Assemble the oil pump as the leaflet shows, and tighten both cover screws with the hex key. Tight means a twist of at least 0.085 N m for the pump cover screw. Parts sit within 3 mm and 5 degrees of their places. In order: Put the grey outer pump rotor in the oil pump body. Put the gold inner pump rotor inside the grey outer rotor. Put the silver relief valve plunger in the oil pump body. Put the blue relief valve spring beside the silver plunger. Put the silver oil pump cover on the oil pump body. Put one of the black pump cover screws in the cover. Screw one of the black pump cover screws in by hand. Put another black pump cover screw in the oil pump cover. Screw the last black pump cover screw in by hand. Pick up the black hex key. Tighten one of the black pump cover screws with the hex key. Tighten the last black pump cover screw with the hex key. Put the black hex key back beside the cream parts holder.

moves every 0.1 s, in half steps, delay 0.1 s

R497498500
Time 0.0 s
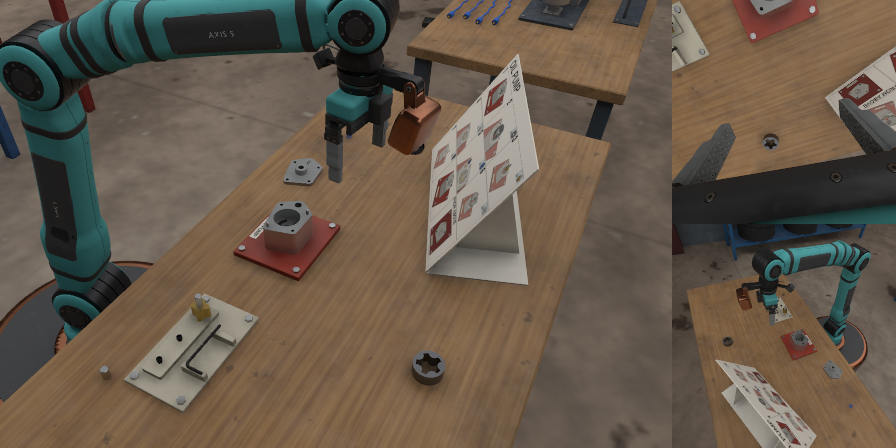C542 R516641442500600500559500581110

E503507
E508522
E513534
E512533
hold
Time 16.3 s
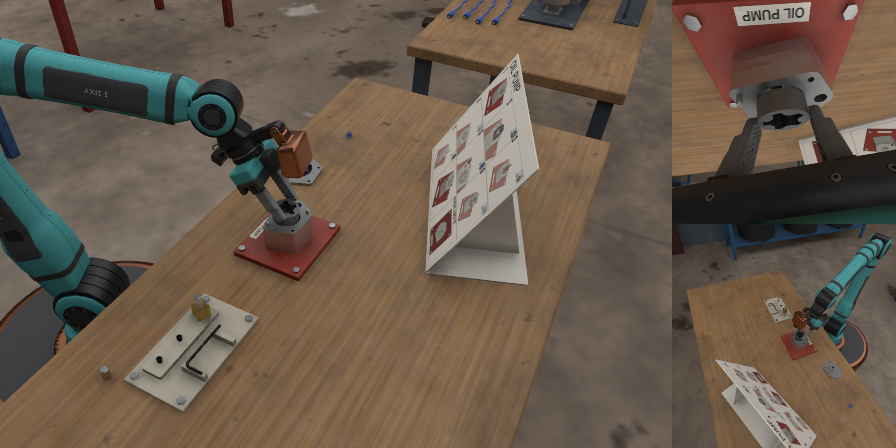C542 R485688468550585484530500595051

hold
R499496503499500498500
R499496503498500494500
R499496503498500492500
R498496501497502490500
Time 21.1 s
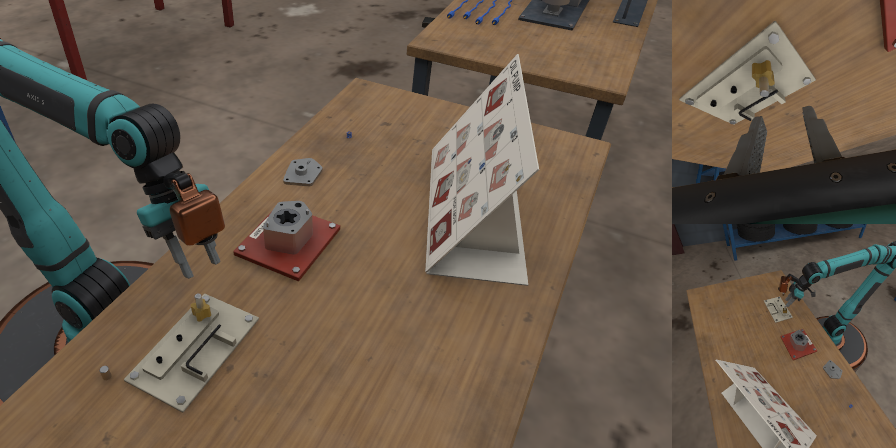C542 R452682420531587462578499562039

R488528486499506502500
hold
hold
hold
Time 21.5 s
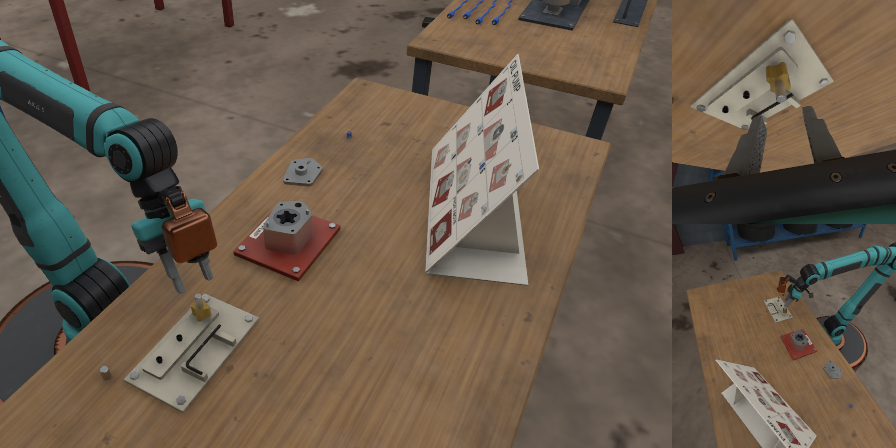C542 R450686417529588461581500559039

hold
R500514500500500500493
R500528500
R500542500
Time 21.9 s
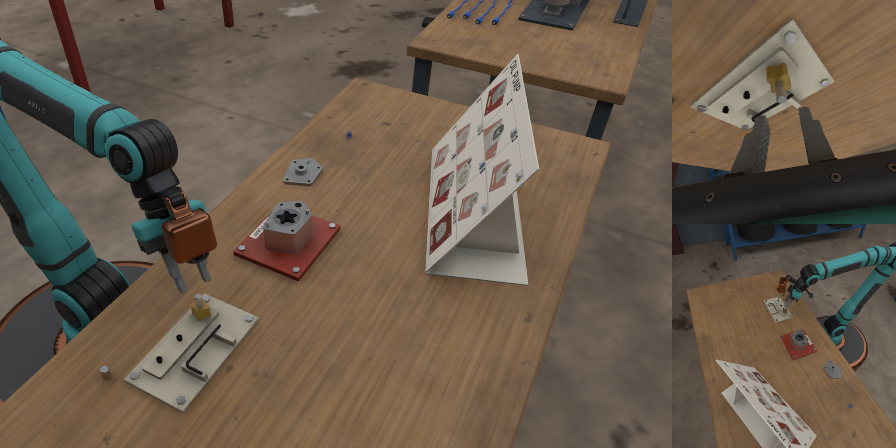C542 R450687417529587461581500559032

R500544500
R499542502
R499538502
R497528500
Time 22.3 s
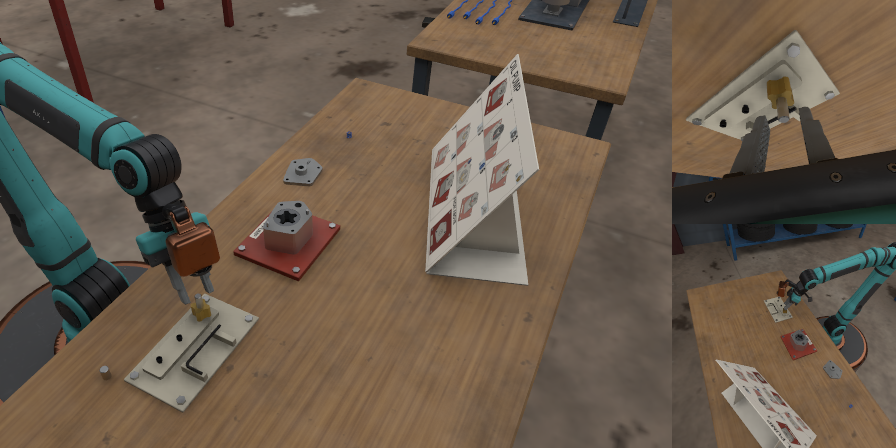C542 R450694417529588461581500559032

hold
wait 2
R499498502
hold
R499498502500500500468
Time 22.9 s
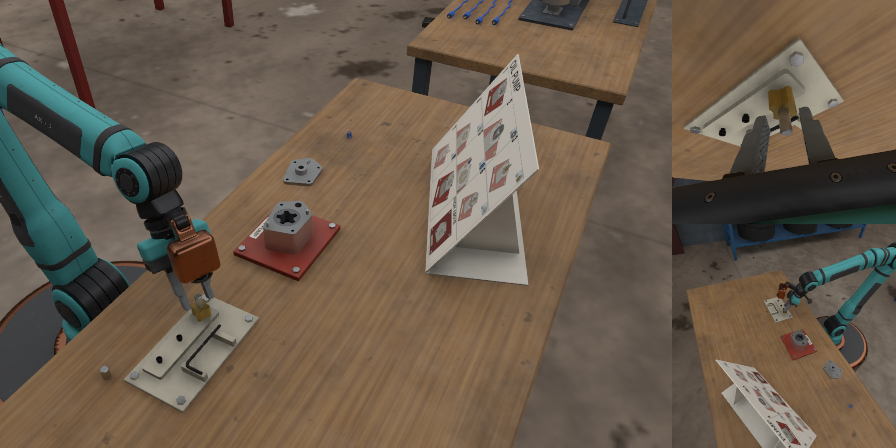C542 R450697417529587461581500559032

hold
hold
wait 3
R499480502
R502462504500498500500
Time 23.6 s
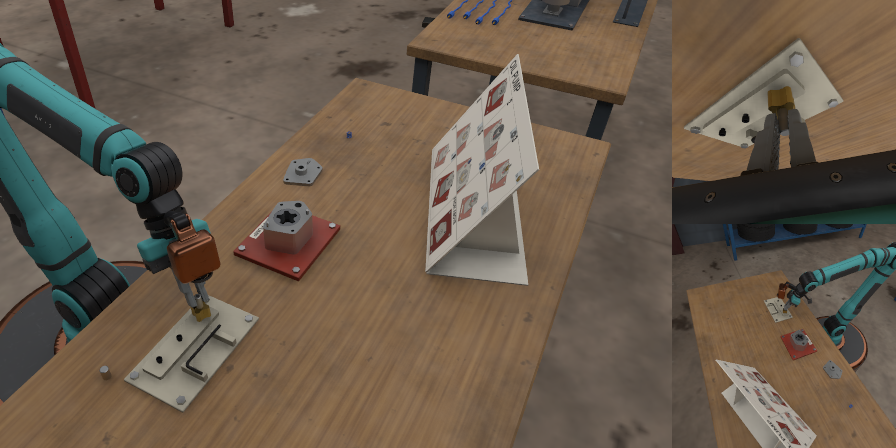C542 R450697417529588461581500559011

R515446521500486500500
R529440541500472500500
R546444568500454500500
R560450585500440500500
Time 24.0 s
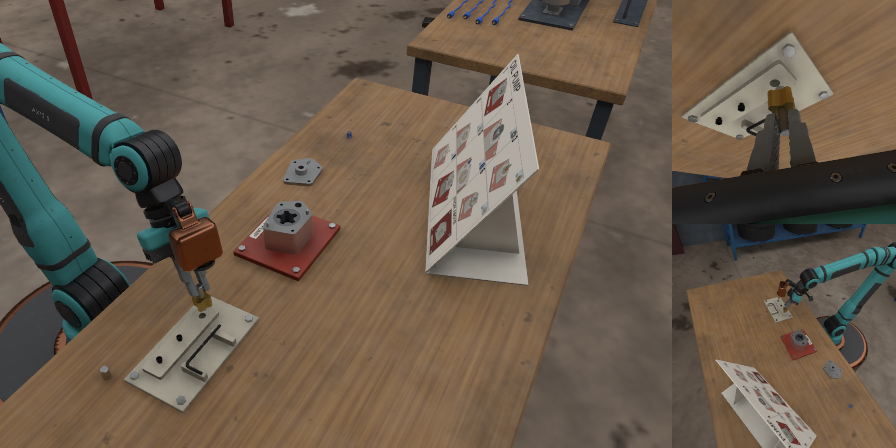C542 R452691419531588463577500563011

R569460599501430499500
R573466606501426499500
R574470612503424498500
R573470612502424499500
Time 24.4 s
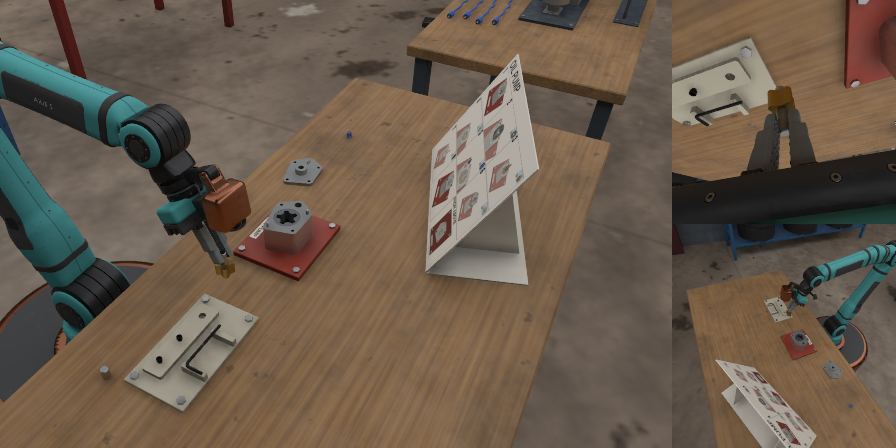C542 R461684433541588474552501585011

R572470614502422499500
R570472613502424499500
R568476609502426500500
R563484602504430497500
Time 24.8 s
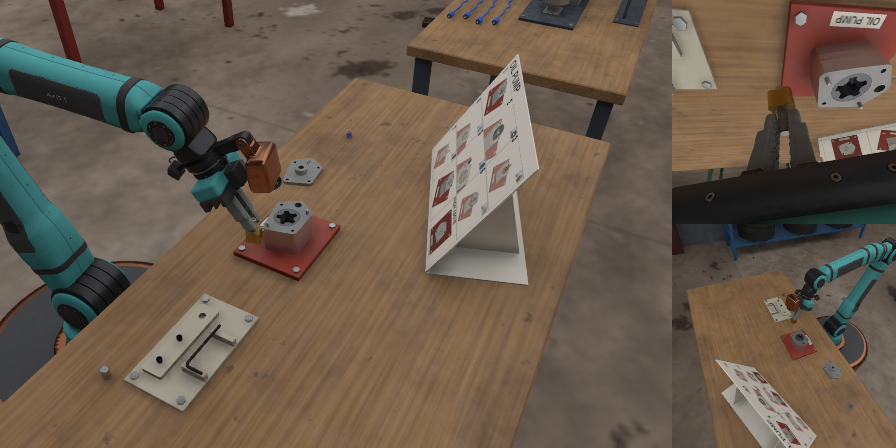C542 R471680448547588490519501598011

R554498590504438498500
R544512574502448498500
R530526549502466498500
R515532528
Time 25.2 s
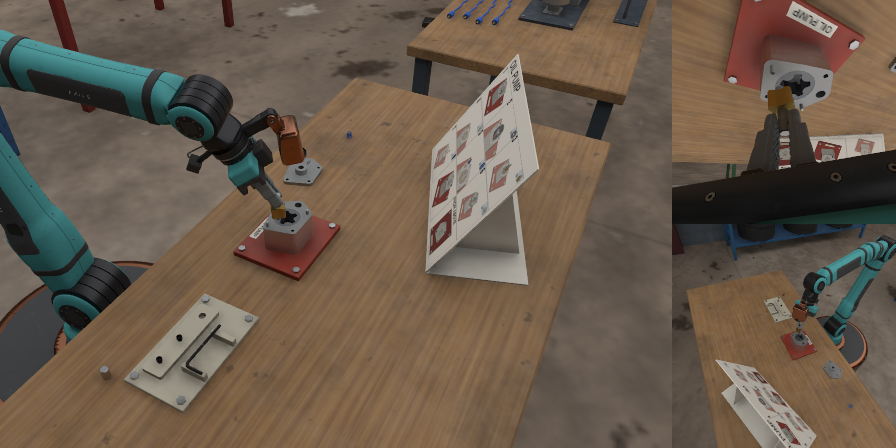C542 R482679464547588510480500598011

R503526511
R499514504
hold
hold
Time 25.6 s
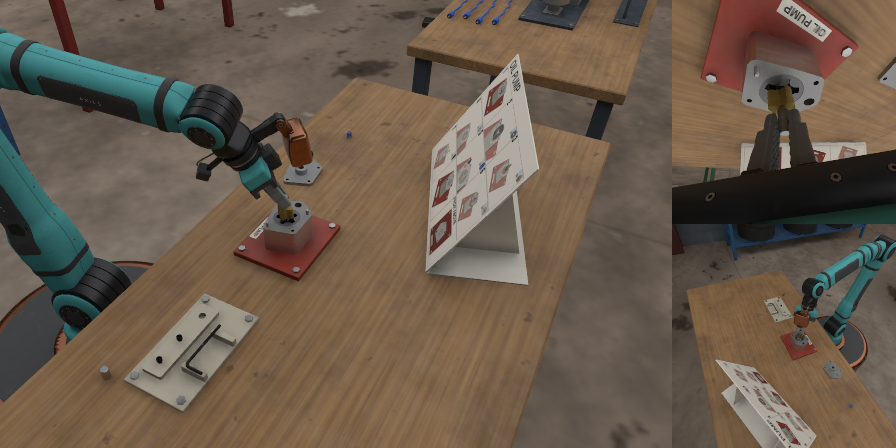C542 R484683468546587514472499596011

hold
hold
R498502499498500499500
R498508499
R498512499
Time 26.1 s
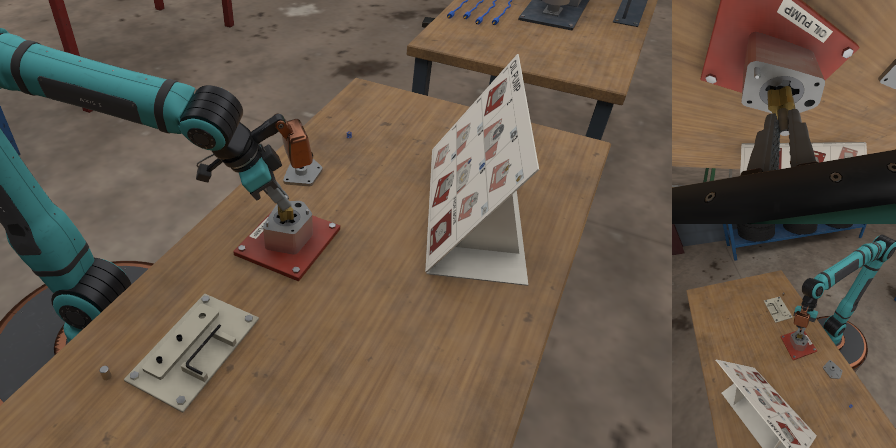C542 R484684468546587514472499596011

R498514501498500499500
R498516501
R498516501
R498516501
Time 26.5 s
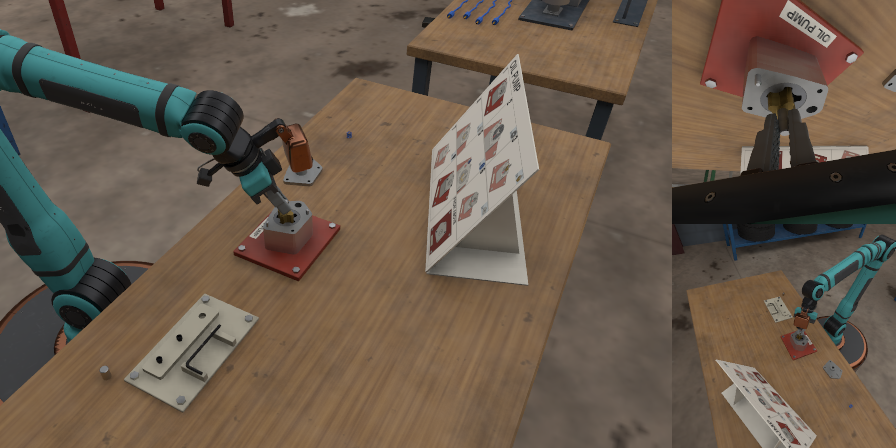C542 R484687467546588513472501596011

R499516502
R499518502
R498518499
R498512499
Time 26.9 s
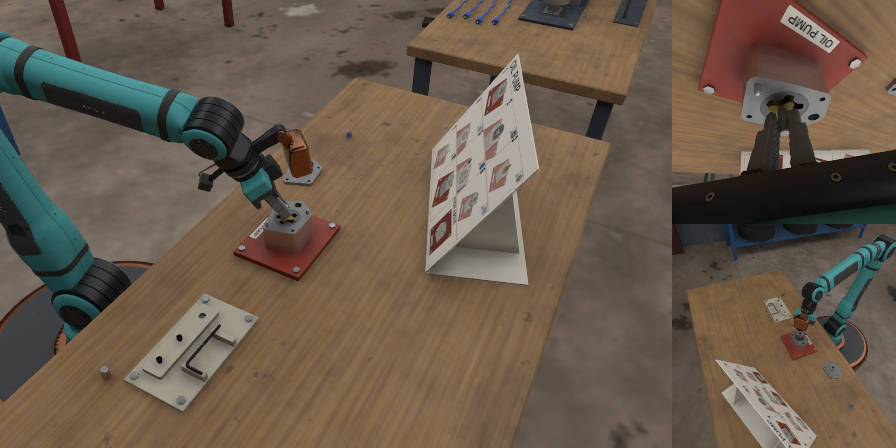C542 R484689468546588513472501596011

hold
hold
R498502501499500502510
hold
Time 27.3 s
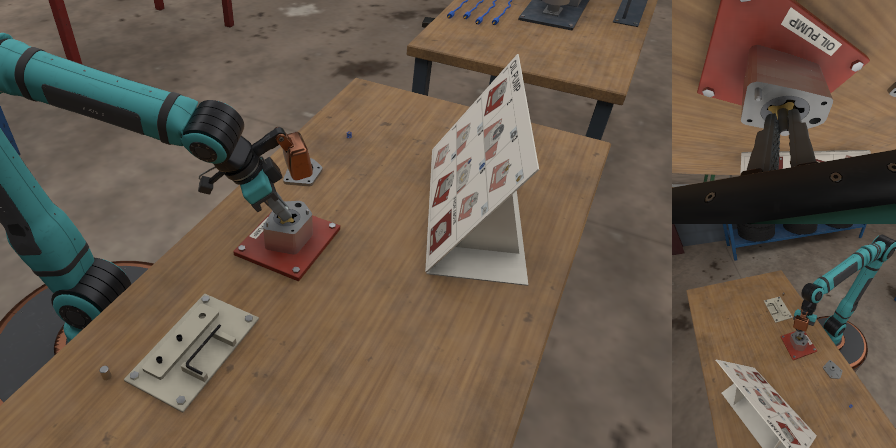C542 R484691467547587513472501596011

hold
hold
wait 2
R500480500500500500513
R497462497500502500500
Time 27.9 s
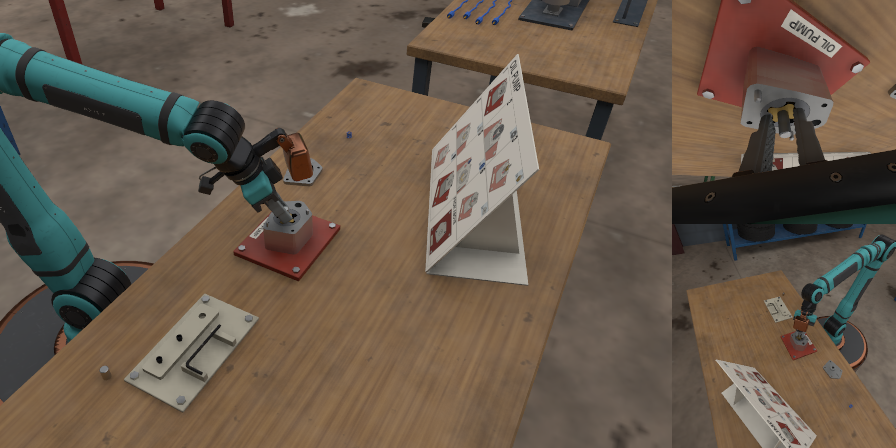C542 R484691468546588513472501596021

R486444483500508500500
R470440466500516500500
R447452439500528500500
R429472415500538500500
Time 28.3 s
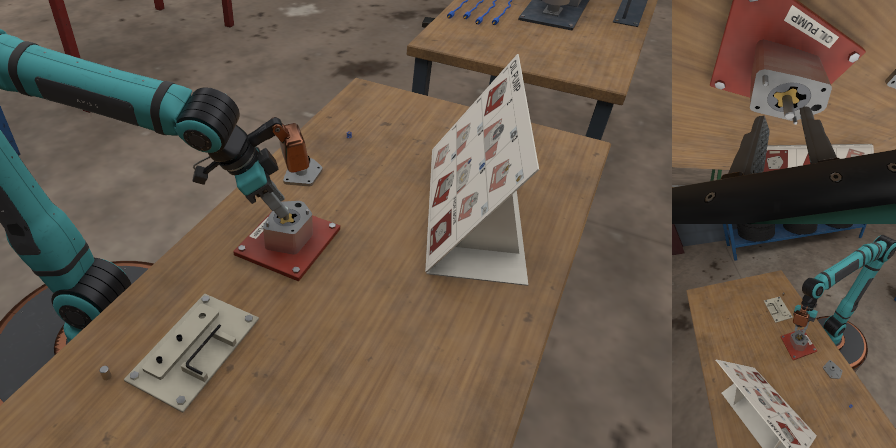C542 R482683465547588511476500597034

R414492397500546500500
R407502389498550500500
R404506385498552500500
R402508384498554500500
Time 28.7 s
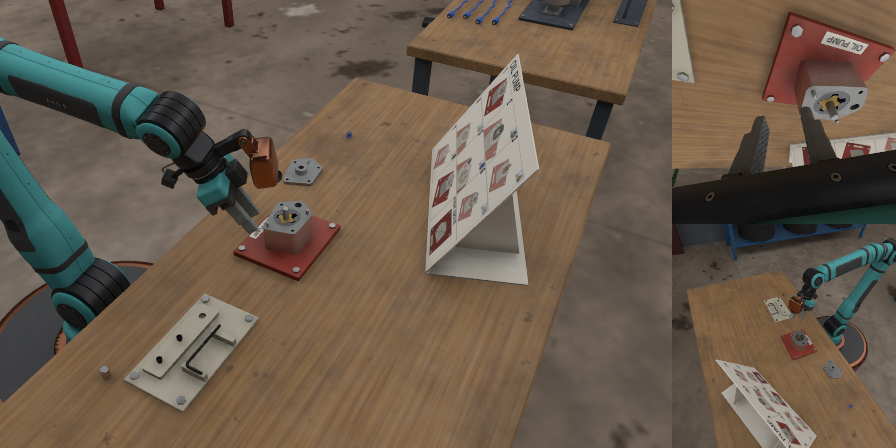C542 R471681451548588502496500600034

R402510383498554500500
R402510383498554500500
R400512383498552500500
R401510383498552500500
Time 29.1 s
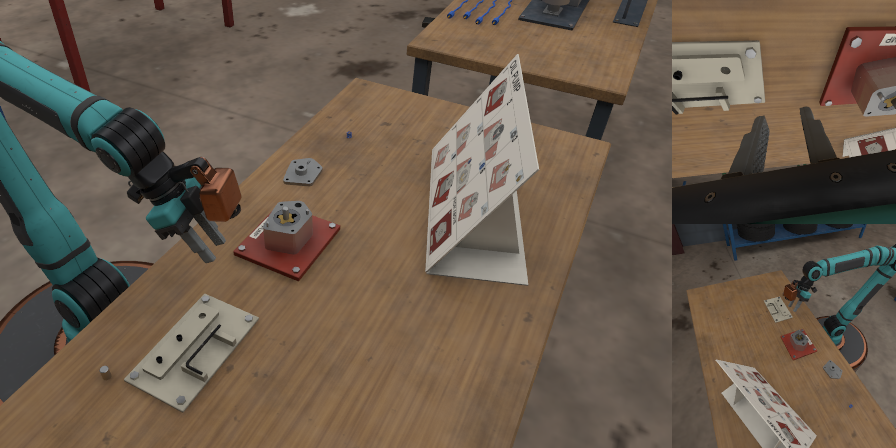C542 R454683431547587487528499596034

R401510383498554501500
R399510383499554503500
R399512382499554503500
R398512383499552503500
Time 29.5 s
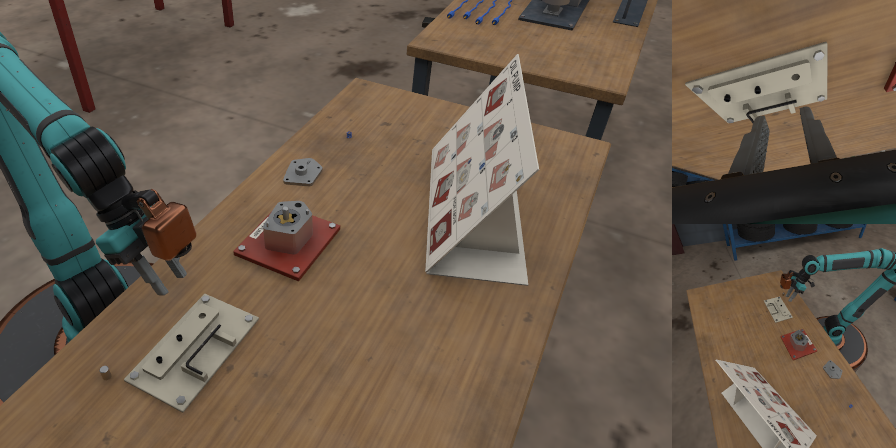C542 R439685413542587475553499585034

R401514386498552501500
R405516392498550501500
R417526405499544501500
R431534422497536503500
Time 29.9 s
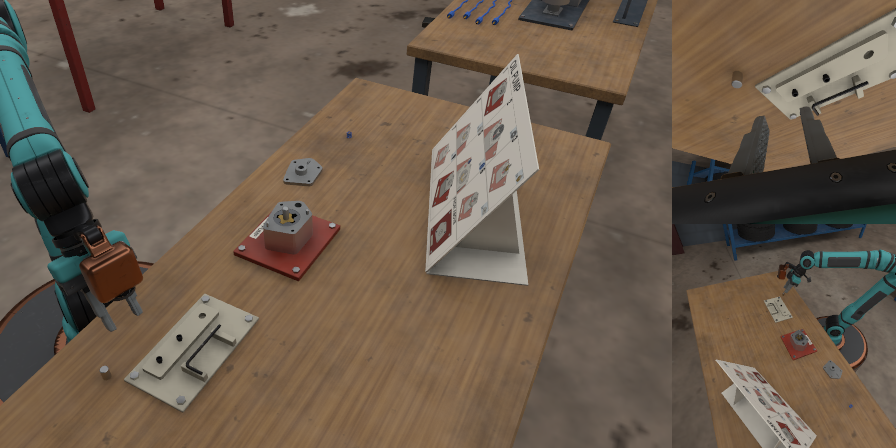C542 R424687396533587465574499567034

R452540448497524503500
R472540471
R487530488499506502500
hold
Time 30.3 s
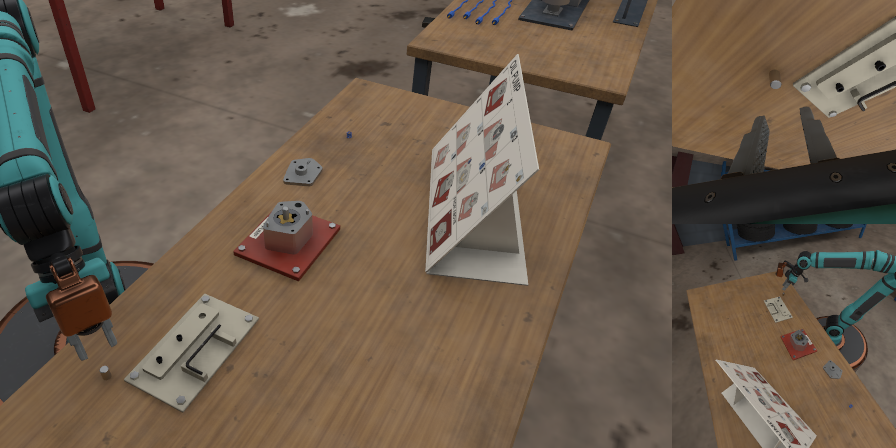C542 R417693387528588461582500557034

hold
hold
R500498500
hold
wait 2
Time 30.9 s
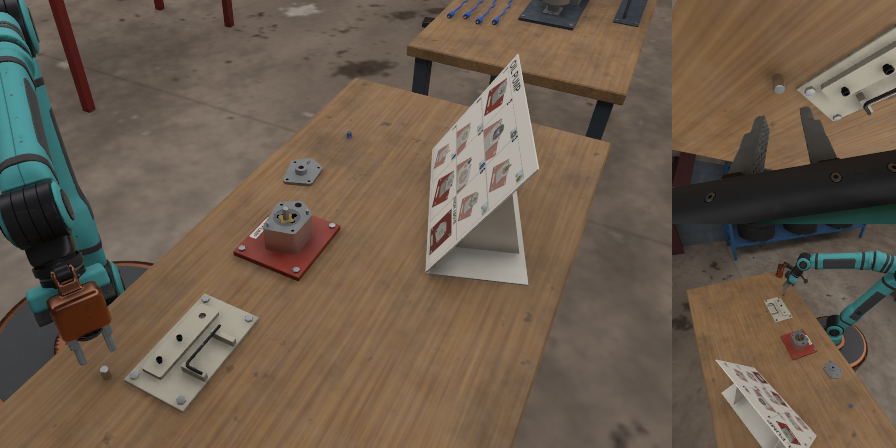C542 R417694387527588460582500557034

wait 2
R500514500
R500530500
R499544502
R497548501
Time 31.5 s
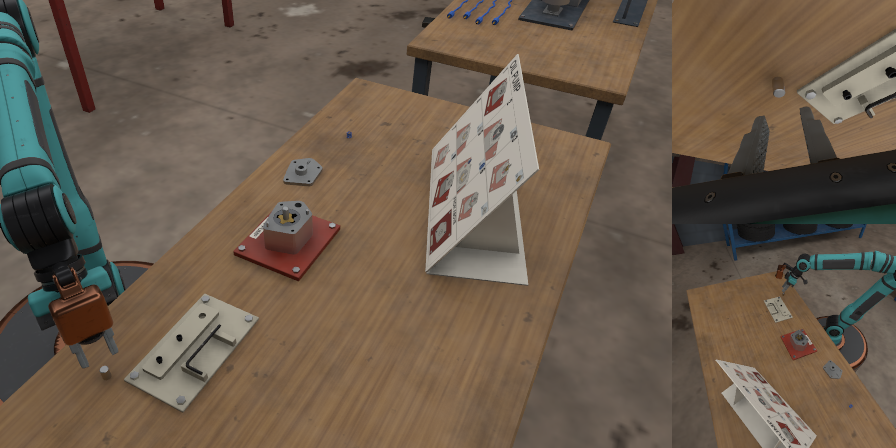C542 R417696387527588460582500557034

R497544501
R497538501
R499524502
hold
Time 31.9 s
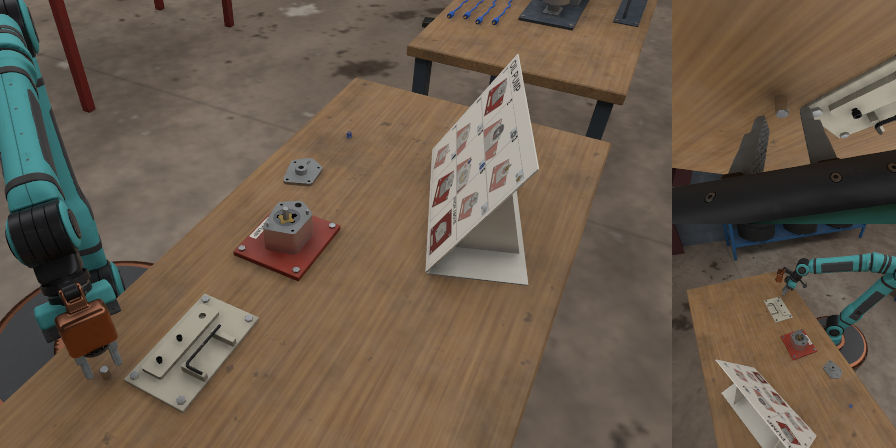C542 R417703387527588460582500557034

hold
hold
hold
R498498499500500500466
hold
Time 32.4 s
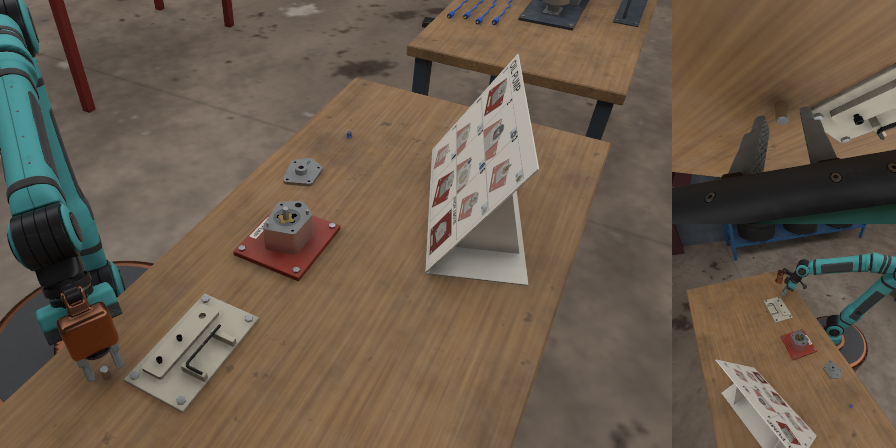C542 R417705387527588460582500557034

hold
hold
R499498502
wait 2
R503482507
R508468513500498500500
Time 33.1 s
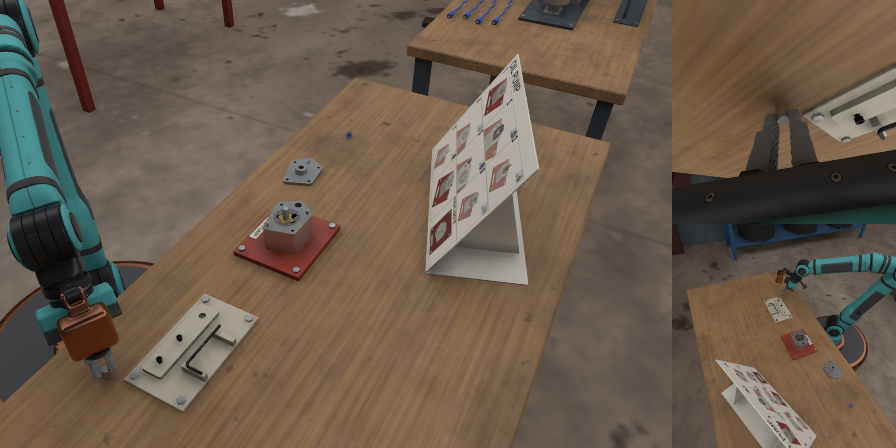C542 R417705387527588460582500557013

R526456533500494500500
R545458555502488501500
R566466580502482501500
R577472598503478502500
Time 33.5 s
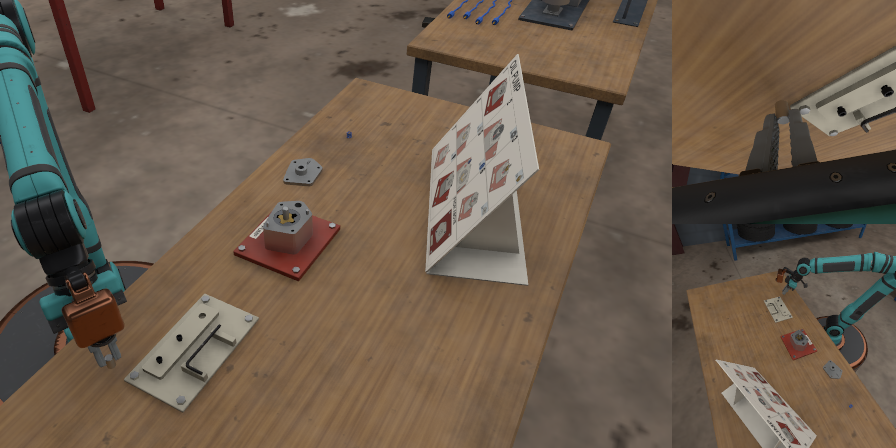C542 R420700391528588461581501558013

R588476609504474501500
R591478614504470501500
R592478616503466500500
R592476618503464500500
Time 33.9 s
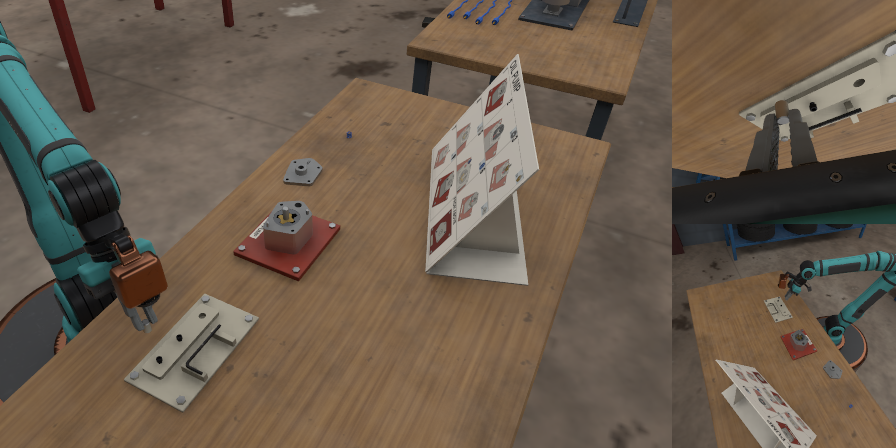C542 R433696406531589465573501568013

R592472620503460497500
R591468623503454497500
R589466623502450496500
R588462624501448494500
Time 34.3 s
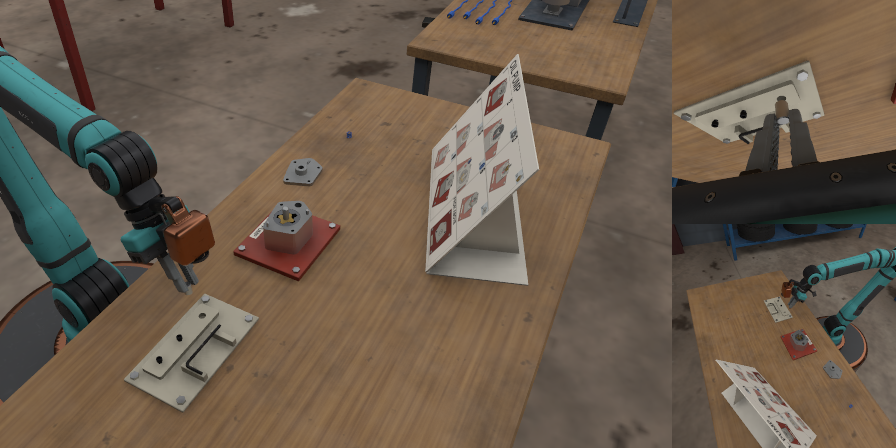C542 R447692424537589472558501581013

R587460622500444493500
R587458624501444493500
R589458623499444494500
R590458623500448494500
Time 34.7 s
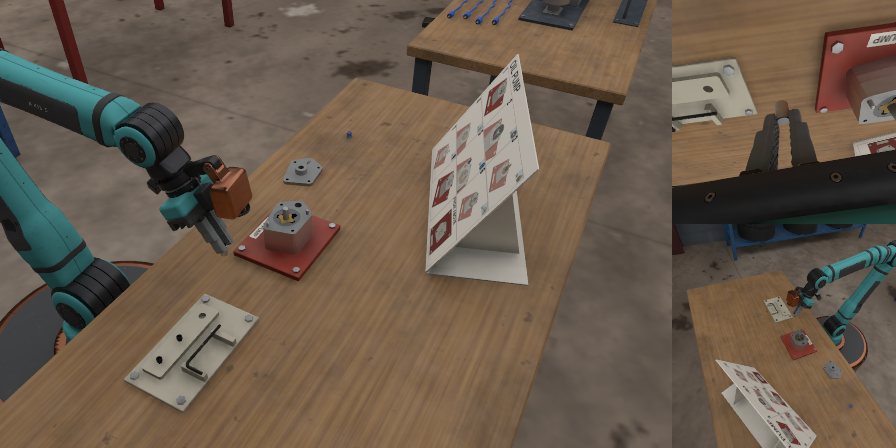C542 R461686443545588483533501594013

R590462621501454496500
R592468618501462496500
R593480611502476500500
R595494603502492502500
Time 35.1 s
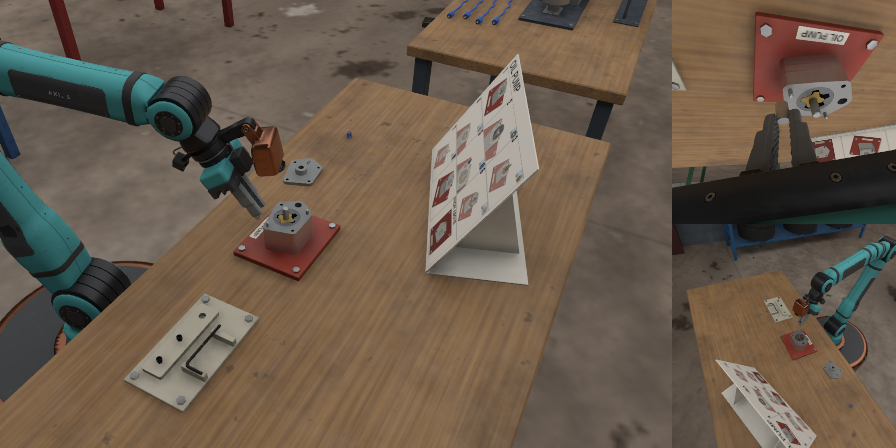C542 R474680461550587495508501600013

R582514582502504504500
R566534564502508504500
R540544538502508502500
R519544521
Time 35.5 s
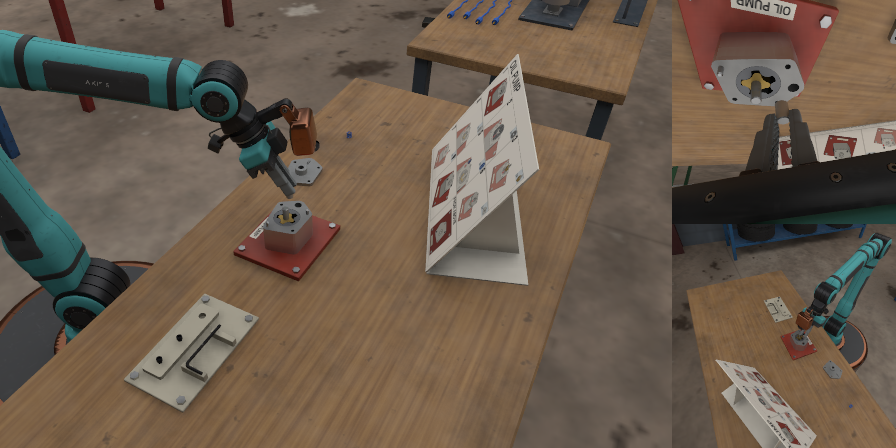C542 R487680474549587497505501600013

R505530510
hold
hold
R500500500
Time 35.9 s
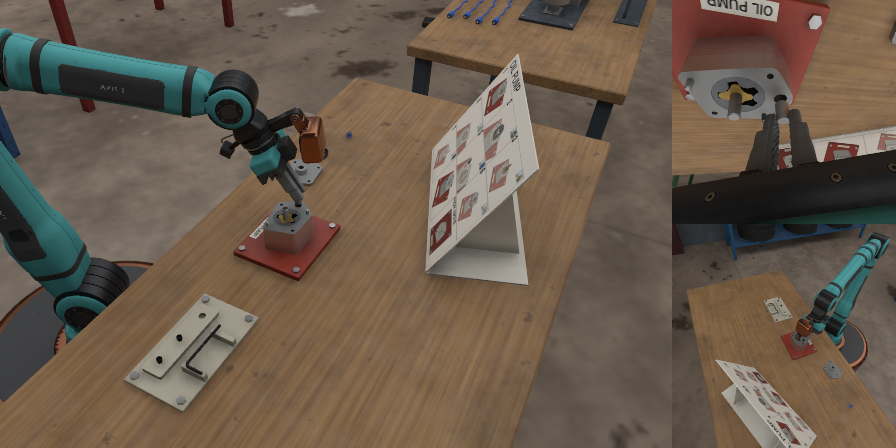C542 R490687478548588496508500600013

hold
hold
R498502500
R496506500
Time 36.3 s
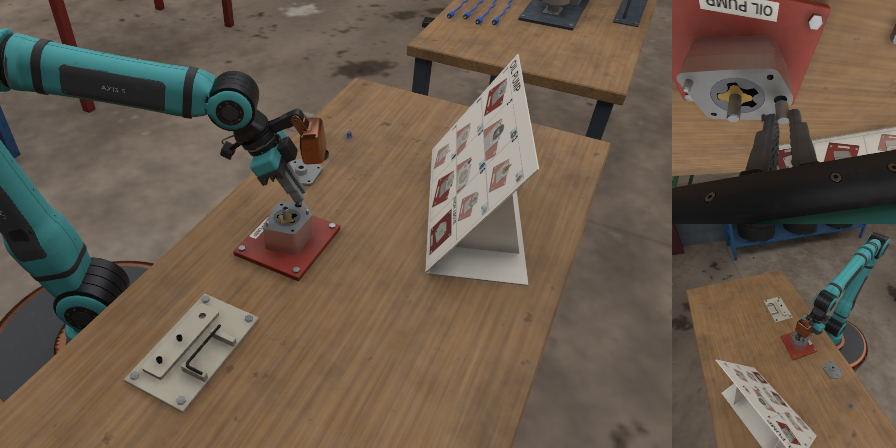C542 R491687478548588496508500600013

R496510500
R496512500
R498516500
R498516500
